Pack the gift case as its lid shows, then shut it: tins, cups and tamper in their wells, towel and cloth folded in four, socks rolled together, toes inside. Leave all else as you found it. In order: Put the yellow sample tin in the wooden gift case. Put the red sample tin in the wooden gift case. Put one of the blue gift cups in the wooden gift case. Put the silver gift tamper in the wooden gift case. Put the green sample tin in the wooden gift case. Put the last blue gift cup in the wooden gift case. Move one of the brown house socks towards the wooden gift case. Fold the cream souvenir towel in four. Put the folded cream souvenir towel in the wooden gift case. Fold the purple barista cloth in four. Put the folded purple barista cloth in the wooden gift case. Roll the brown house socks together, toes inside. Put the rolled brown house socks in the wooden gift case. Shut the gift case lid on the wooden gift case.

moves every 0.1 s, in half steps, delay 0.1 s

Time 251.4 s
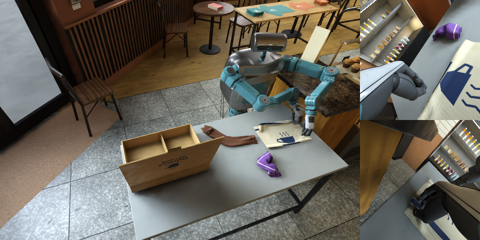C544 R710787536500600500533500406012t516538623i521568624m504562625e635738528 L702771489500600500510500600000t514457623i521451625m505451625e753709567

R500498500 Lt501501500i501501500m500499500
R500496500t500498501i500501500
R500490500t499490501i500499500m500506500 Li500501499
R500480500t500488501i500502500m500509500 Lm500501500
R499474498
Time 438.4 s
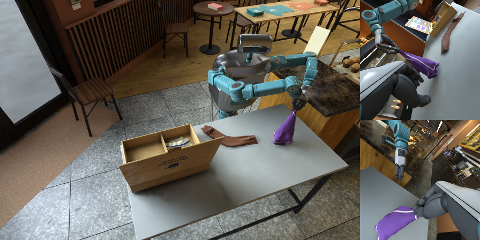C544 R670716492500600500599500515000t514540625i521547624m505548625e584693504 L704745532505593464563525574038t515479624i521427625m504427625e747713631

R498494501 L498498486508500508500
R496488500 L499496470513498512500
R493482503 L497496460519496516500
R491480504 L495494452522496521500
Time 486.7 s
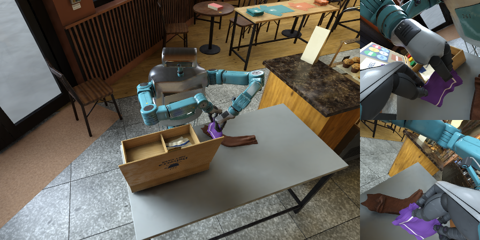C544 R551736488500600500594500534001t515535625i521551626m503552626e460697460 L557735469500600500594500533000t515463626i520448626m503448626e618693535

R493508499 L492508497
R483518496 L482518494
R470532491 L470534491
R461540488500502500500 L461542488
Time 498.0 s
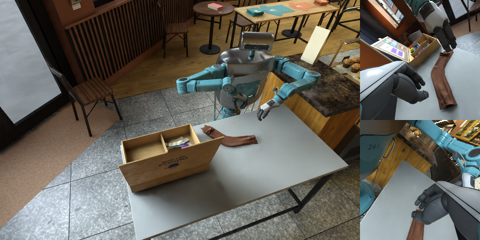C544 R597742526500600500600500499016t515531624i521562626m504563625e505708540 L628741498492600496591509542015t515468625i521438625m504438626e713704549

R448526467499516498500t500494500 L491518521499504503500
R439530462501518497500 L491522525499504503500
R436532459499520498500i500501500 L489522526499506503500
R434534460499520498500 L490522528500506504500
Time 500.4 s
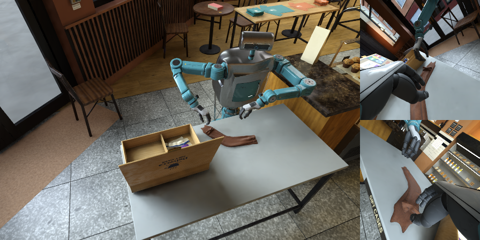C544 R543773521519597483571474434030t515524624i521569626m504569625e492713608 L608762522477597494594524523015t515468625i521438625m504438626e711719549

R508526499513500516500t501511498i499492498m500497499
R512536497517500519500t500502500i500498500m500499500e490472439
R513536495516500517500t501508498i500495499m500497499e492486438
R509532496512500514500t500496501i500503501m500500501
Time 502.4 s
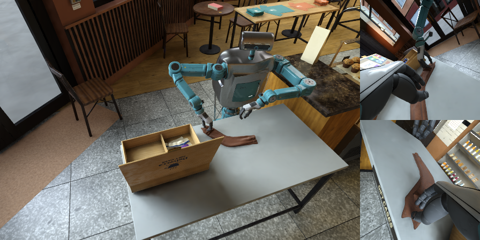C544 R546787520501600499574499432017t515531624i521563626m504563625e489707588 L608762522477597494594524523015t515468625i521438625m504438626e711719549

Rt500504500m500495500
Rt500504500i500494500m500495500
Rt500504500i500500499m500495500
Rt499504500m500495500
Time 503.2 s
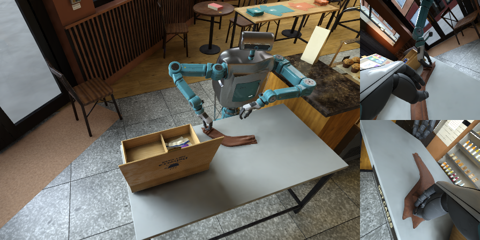C544 R546787520501600499574499432000t515540625i521559625m504551626e489707588 L608762522477597494594524523015t515468625i521438625m504438626e711719549

Rt500505500
Rt500505499
Rt500507497i500496499m500496498
Rt501514494i500491497m501493496
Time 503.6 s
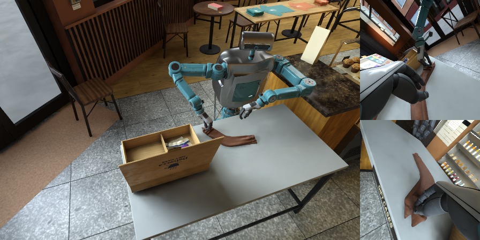C544 R546787520501600499574499432000t515543625i521559625m504549626e489707588 L608762522477597494594524523015t515468625i521438625m504438626e711719549

Rt501519491i499488495m501491495
Rt501516492
hold
hold
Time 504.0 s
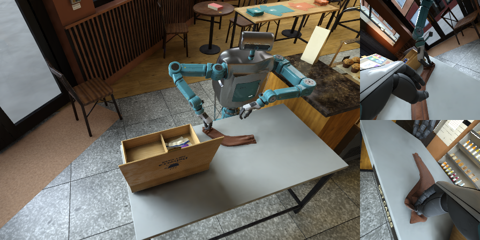C544 R546787520501600499574499432000t516548623i521556624m505545624e489707587 L608762522477597494594524523015t515468625i521438625m504438626e711719549

hold
Ri500491497
hold
hold
Rt501515494
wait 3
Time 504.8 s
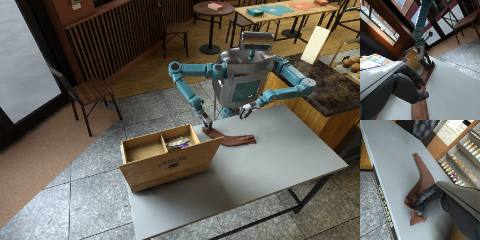C544 R546787520501600499574499432000t516548623i522556624m505545624e489707587 L608762522477597494594524523015t515468625i521438625m504438626e711719549

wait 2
R501500502503500503500
R502494499505500507500
R507486495508500510500
R508478492511500511500
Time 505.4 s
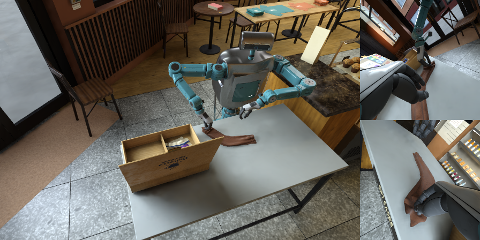C544 R546787520499600501574501432000t516548623i522556624m505545624e489707587 L608762522477597494594524523015t515468625i521438625m504438626e711719549

R510476492512500513500
R511478491513500516500t501514493
R515482485516500517500
R520484481518500518500
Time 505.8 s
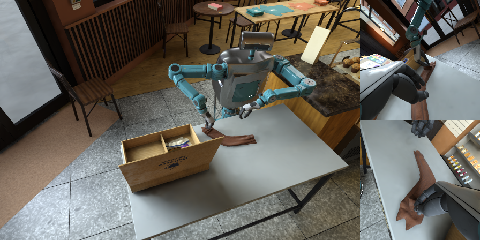C544 R548782519489599510573515433000t516548623i522556624m505545624e489709580 L608762522477597494594524523015t515468625i521438625m504438626e711719549

R522486480519500520500m500499498
R522486480519500520500t501511495i499492497m500500498
R517490484513500516500t500503498i499498499m499503500
R513492488509500511500t499497500i500501500m499503501
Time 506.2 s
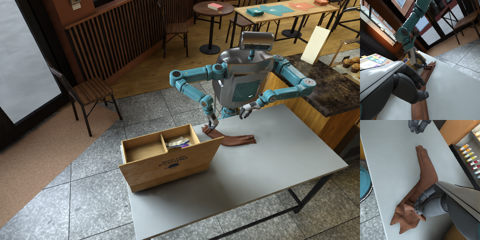C544 R551779516477595522570532436000t516549623i522556625m505545624e492712565 L608762522477597494594524523015t515468625i521438625m504438626e711719549

hold
hold
Rm500502501
hold
Rm500503501
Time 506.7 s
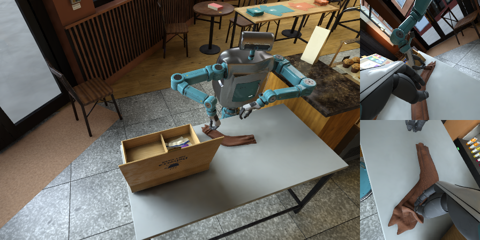C544 R553777514470591527567540438000t516547622i522558625m504547624e494714559 L608762522477597494594524523015t515468625i521438625m504438626e711719549

R498500501496500495500t499490502i500506501m499511503
R495500504492500490500t499474503i500517502m499524504
R490500508484500483500t499465502i499523501m500535503
R488500507479498476500t499472500i499519500m501523499
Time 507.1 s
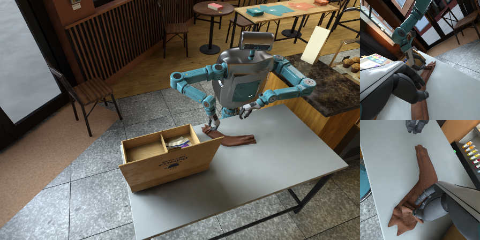C544 R552777514473593525568536437009t515537624i522565626m503558627e493713562 L608762522477597494594524523015t515468625i521438625m504438626e711719549

R486500508477498475500t500484499m501513498
R486502508477500475500
R490508508480502478500e492488564
R493516505483500481500t501500500m500501499e498496542
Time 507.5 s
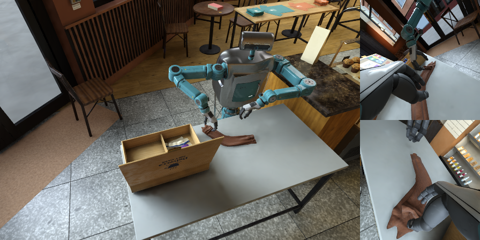C544 R550778516492599507573510433058t515510624i521584626m504583626e490709578 L608762522477597494594524523015t515468625i521438625m504438626e711719549

R496522502488500486500t500501500e498500527
R496524502492500490500
R496522502495500493500
R499520503
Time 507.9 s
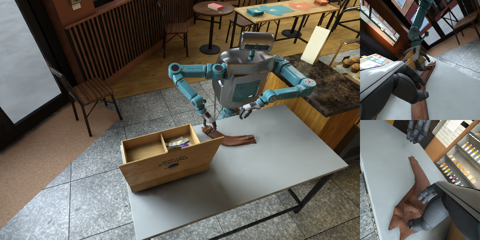C544 R550782516502600498574497433058t515510624i521584626m504583625e489708584 L608762522477597494594524523015t515468625i521438625m504438626e712719548

R501520502
R502520499
R500516500
R500510500
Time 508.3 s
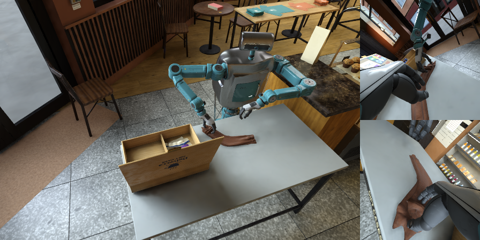C544 R550787516503600498574496432058t515511624i521584626m504583625e489709583 L608762522477597494594524523015t515468625i521438625m504438626e712719548

Ri500500499
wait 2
Rt500503500i500497500m500498500
Rt500506500i500494500m500495500
hold
Ri500495500m500496500
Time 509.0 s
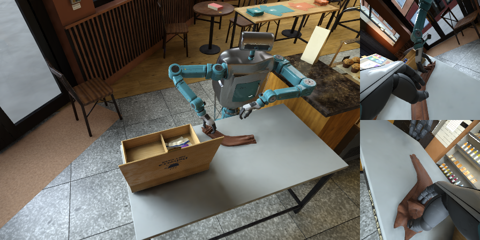C544 R550787516503600498574496432055t515511624i521582625m504581625e489709582 L608762522477597494594524523015t515468625i521438625m504438626e712719549

Rt500505500i500495500m500496500
Rm500496500
Rt500504500i500496500m500496500
Rt500504500i500496500m500496500
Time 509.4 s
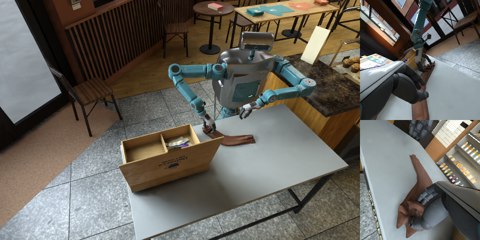C544 R550787516503600498574496433046t515515624i521576625m504576625e489709582 L608762522477597494594524523015t515468625i521438625m504438626e712719548

Rt500504500i500496500m500496500
Rt500504500i500496500m500496500
Rt501504500i500496500m500496500
Rt501504500i500496500m500496501
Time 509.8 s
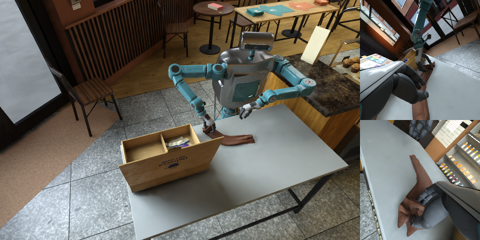C544 R550787516503600498574496433039t515518624i521573625m504572625e489709582 L608762522477597494594524523015t515468625i521438625m504438626e712719548

Rt500505500i500496500m500496501
Ri500496500m500496500
Rt500504500i500496500m500495500
Rt500504500i500495500m500495500
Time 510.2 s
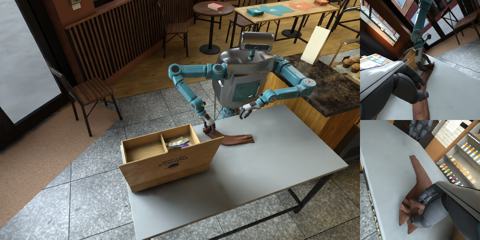C544 R550787516503600498574496433032t515522624i521569625m504568625e489709582 L608762522477597494594524523015t515468625i521438625m504438626e712719548

Rt500505500i500495500m500495500
Rt500505500i500495500m500495500
Rt500505500i500495500m500495500
R498506501501500502500t500505500i500495500m500495500
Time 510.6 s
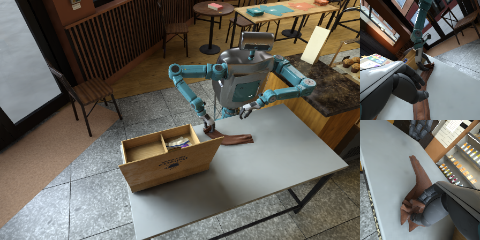C544 R550787516503600497574496433021t515526624i521563625m504562625e489709582 L608762522477597494594524523015t515468625i521438625m504438626e712719548

Rt500505500i500495500m500495500
Rt500505500i500494500m500495500
Rt500506500i500494500m500495500
Rt500506500i500494500m500495500
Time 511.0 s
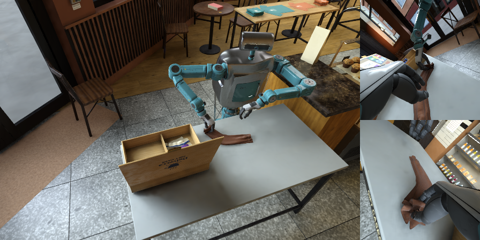C544 R550787516503600497574496433011t515531625i521558626m504556625e489709582 L608762522477597494594524523015t515468625i521438625m504438626e712719549

Rt500507500i500493500m500495500
Rt500508500i500493499m500494500
Rt500504499i500493498m500494500
Rt500511496i500492497m500496498
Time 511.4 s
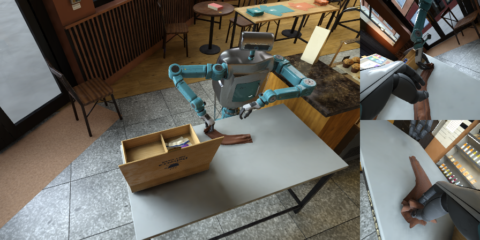C544 R550787516503600497574496433004t515534626i521553626m504552626e489709582 L608762522477597494594524523015t515468625i521438625m504438626e712719549

Rt501521493i498486495m501493497
Rt503530489i497482492m501491495
Rt503531488i498481491
hold
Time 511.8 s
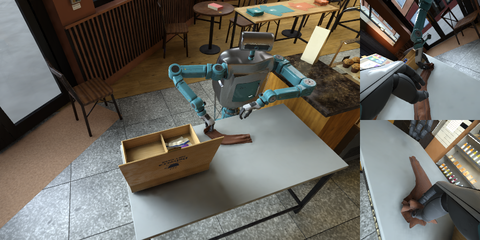C544 R550787516503600497574496433001t515534626i521551626m504551626e489709582 L608762522477597494594524523015t515468625i521438625m504438626e711719548

hold
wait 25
R498504501503500503500
R500498500507500506500
R503492497511500511500
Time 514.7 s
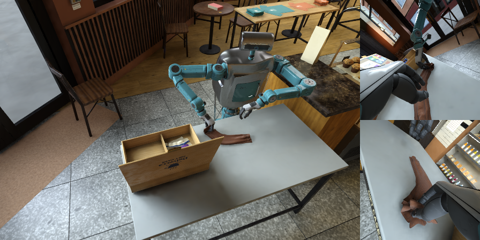C544 R550787516502600498574497433001t515534626i520550626m504551626e489709582 L608762522477597494594524523015t515468625i521438625m504438626e712719548

R506484493515500515500
R508478492516500517500
R506478493516500517500
R505482496512500513500
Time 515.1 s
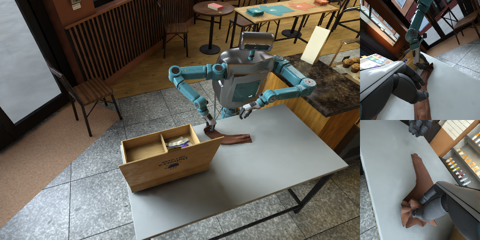C544 R551784515492599508573511433001t515534626i520550626m504550626e490710577 L608762522477597494594524523015t515468625i521438625m504438626e711719548

R505490496508500510500
hold
R500498500
hold
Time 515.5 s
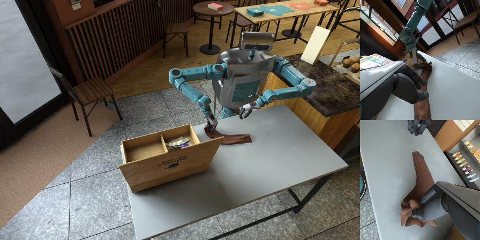C544 R551781515485598514572521434001t515534626i520550626m504550626e491711571 L608762522477597494594524523015t515468625i521438625m504438626e711719548

hold
hold
R503500497504500505500
R508498492508500510500
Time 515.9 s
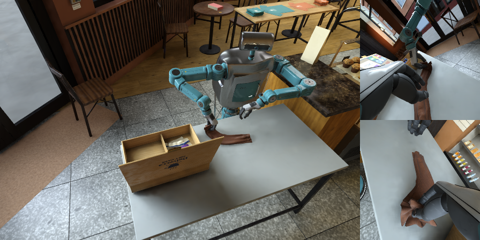C544 R551781515485598514572521434001t515534626i520550626m504550626e491711572 L608762522477597494594524523015t515468625i521438625m504438626e712719548

R513496488515500515500
R515496485520500522500
R519494483521500526500
R519494483523500525500
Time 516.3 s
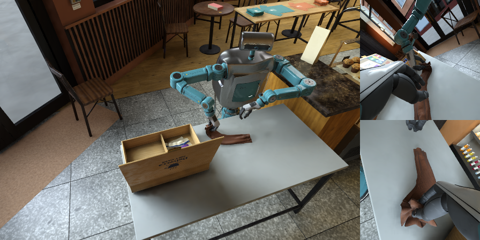C544 R553780513474594524569535437001t515534626i520550625m504550626e494714561 L608762522477597494594524523015t515468625i521438625m504438626e711719548

R519498483523500525500
R519502483521500524500
R520506481521500524500
R520508481521500524500e554508432
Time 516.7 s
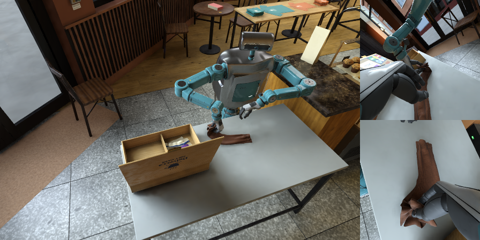C544 R556779510458582539561557445000t515535626i520550625m504550626e502718544 L608762522477597494594524523015t515468625i521438625m504438626e711719548

R520510481520500522500
R519510483517500521500
R516508487514500518500
R511506491509500511500
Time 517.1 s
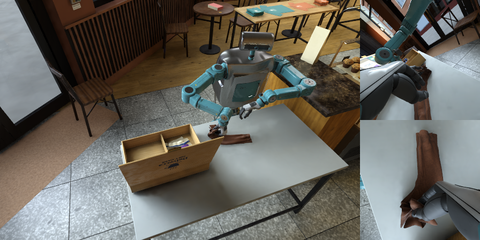C544 R560780506445567550550574455000t515535626i520550625m504550626e514720531 L608762522477597494594524523015t515468625i521438625m504438626e711719549

R505502496504500505500
hold
R500500500
R502500499500500500500
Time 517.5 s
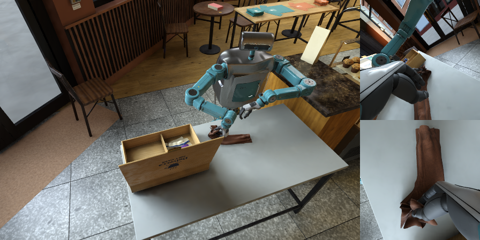C544 R561781505442562553545579458000t515535626i520550625m504549625e518721527 L608762522477597494594524523015t515468625i521438625m504438626e711719549

hold
R500500500i499482492
Rt502522492i500490495m500497497
Rt501506497i501503499m500507499
Rt500496498i500514500m500514500
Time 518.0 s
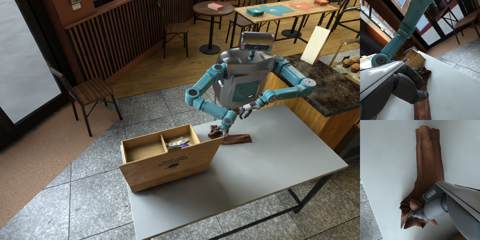C544 R561781505442562553545579458000t515535626i521550625m504549625e518721527 L608762522477597494594524523015t515468625i521438625m504438626e712719549

Rt500493499i500515500m500514500
Rt500491500i499513500
Rt500496500i500504500m500503500
Rt500499500
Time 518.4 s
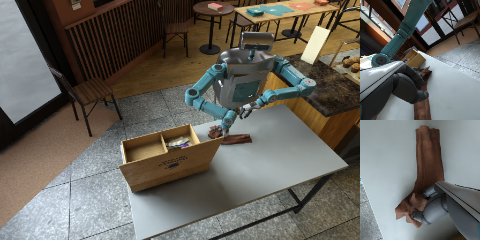C544 R561781505442562553545579458020t515530624i521565625m504564625e518721527 L608762522477597494594524523015t515468625i521438625m504438626e712719549

Ri500498500
hold
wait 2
R503500497t500497500i500503500m500503500
R508500492i500504500m500504500
